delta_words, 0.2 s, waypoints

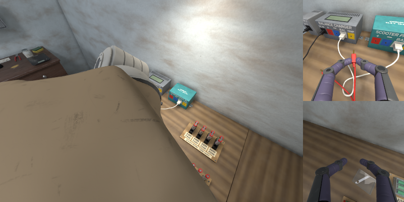R 496 506 -335, 60 77 -22, -35 0 -94, 31, tips 0 -24 146, 0 24 146. L 32 625 528, 26 58 77, 94 1 -33, 6, tips 0 12 143, 0 -10 144. Base. Head 75 50. Camera 1524, 0 77 64, 100 0 0

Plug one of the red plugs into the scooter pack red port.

R right 0 tipaway 0 open 1t500501499i500500500 L right 81 down 26 away 28 tipnear 1 cw 21 close 6t500467478i500545463 B500499500
